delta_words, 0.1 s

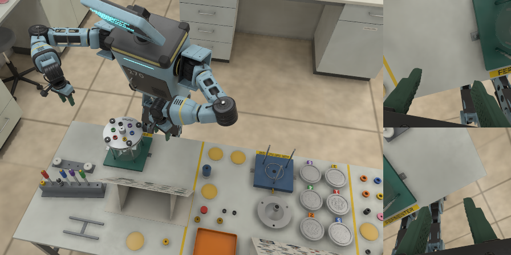R -618 1229 1056, 1 100 1, -89 1 45, 44. L -147 1323 920, 0 100 0, -76 0 65, 66. Base. Camera 1539, 0 81 59, 100 0 0

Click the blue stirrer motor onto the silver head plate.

R right 0 L right 42 down 19 near 22 ccw 2 B500500500
